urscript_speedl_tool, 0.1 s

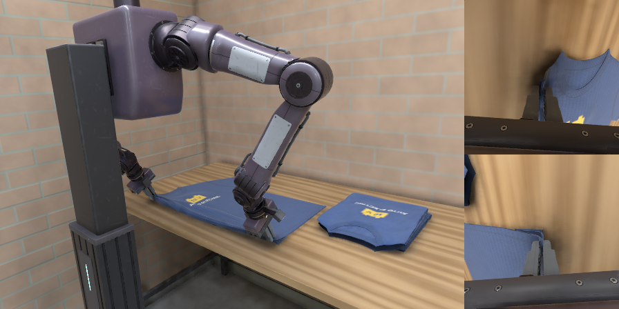R 95 489 905, 32 87 38, -57 50 -66, 4. L -372 489 1311, 33 87 37, 57 -50 66, 7. Base. Camera 522, -1 24 97, 100 5 0

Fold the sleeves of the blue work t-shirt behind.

speedl(in_tool([0.002, 0.006, 0.001, 0.00, 0.00, 0.00]), a=5) # right
rq_move(253) # right
speedl(in_tool([0.000, -0.010, 0.001, 0.00, 0.00, 0.00]), a=5) # left
rq_move(237) # left
set_base([0.000, 0.000, 0.00])
